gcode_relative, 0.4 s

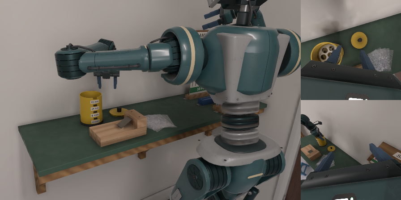R 419 -130 468, 65 64 -40, 76 -54 37, 110. L 464 339 168, 40 -12 -91, -30 -95 0, 58. Base. Camera -652 609 524, 86 -38 -35, -38 -92 5

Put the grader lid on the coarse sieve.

T2 G91 G1 X6.9 Y-31.8 Z-12.3 A-0.4 B-0.8 C16.2 S52.1
